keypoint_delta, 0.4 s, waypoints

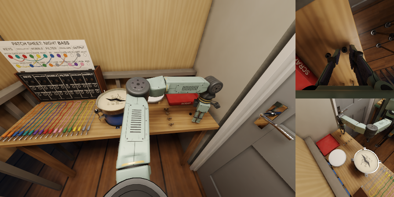R 311 495 416, 0 100 0, -29 0 -96, 26. Head -16 39. Camera 533, 0 63 78, 100 0 0

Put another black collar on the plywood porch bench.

R365430492492499501508499497
